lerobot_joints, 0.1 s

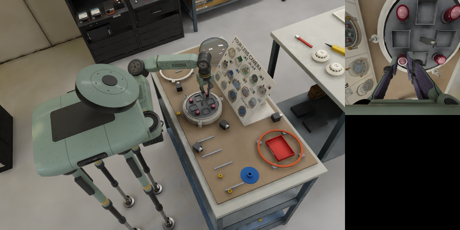R joints -86 112 73 112 63 96 58, 604 169 86, 0 0 -100, -100 -1 0, 22. Torso joints 596. Base. Camera 236 -816 1312, 9 60 -80, 93 -33 -14
{"j1.pos": -85.9, "j2.pos": 111.7, "j3.pos": 73.2, "j4.pos": 112.3, "j5.pos": 63.2, "j6.pos": 96.3, "j7.pos": 58.5, "grip.pos": 18, "t1.pos": 596.4, "forward.pos": 0.0, "left.pos": 0.0, "turn_left.pos": 0.0}

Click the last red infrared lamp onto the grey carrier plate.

{"j1.pos": -86.0, "j2.pos": 111.3, "j3.pos": 73.6, "j4.pos": 112.8, "j5.pos": 63.7, "j6.pos": 95.9, "j7.pos": 58.3, "grip.pos": 10, "t1.pos": 596.4, "forward.pos": 0.0, "left.pos": 0.1, "turn_left.pos": 0.0}
